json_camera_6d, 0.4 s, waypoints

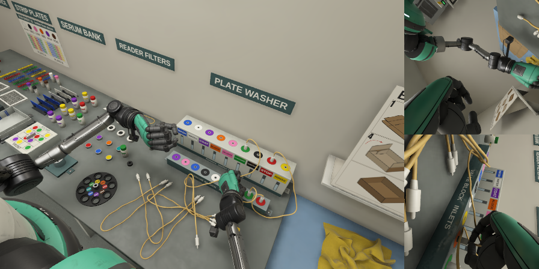R 136 174 812, 66 3 75, -59 -60 54, 0, tips 17 38 106, 19 53 109, 7 45 63, -10 43 56, -22 42 51. L -66 3 663, 100 -5 1, -4 -71 71, 6, tips 17 -32 106, 18 -62 108, 6 -44 74, -10 -40 66, -21 -39 59. Base. Camera 754, 7 -71 -70
{"right": {"position": [0.136, 0.174, 0.812], "rotation": [-0.464, 0.800, 0.380, -0.588, -0.599, 0.543], "gripper": 0.000, "thumb": [0.017, 0.038, 0.106], "index": [0.019, 0.053, 0.109], "middle": [0.007, 0.045, 0.063], "ring": [-0.010, 0.043, 0.056], "little": [-0.022, 0.042, 0.051]}, "left": {"position": [-0.066, 0.003, 0.663], "rotation": [0.032, 0.705, 0.708, -0.041, -0.707, 0.706], "gripper": 0.006, "thumb": [0.017, -0.032, 0.106], "index": [0.018, -0.062, 0.108], "middle": [0.006, -0.044, 0.074], "ring": [-0.010, -0.040, 0.066], "little": [-0.021, -0.039, 0.059]}, "base": [0.000, 0.000, 0.000]}

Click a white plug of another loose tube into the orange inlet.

{"right": {"position": [0.132, 0.172, 0.810], "rotation": [-0.465, 0.799, 0.382, -0.589, -0.601, 0.540], "gripper": 0.006, "thumb": [0.018, 0.031, 0.107], "index": [0.018, 0.063, 0.107], "middle": [0.006, 0.043, 0.074], "ring": [-0.010, 0.042, 0.062], "little": [-0.021, 0.039, 0.056]}, "left": {"position": [-0.067, 0.003, 0.664], "rotation": [0.033, 0.706, 0.707, -0.041, -0.706, 0.707], "gripper": 0.006, "thumb": [0.018, -0.032, 0.106], "index": [0.018, -0.062, 0.107], "middle": [0.006, -0.044, 0.074], "ring": [-0.010, -0.039, 0.066], "little": [-0.021, -0.039, 0.059]}, "base": [0.000, 0.000, 0.000]}
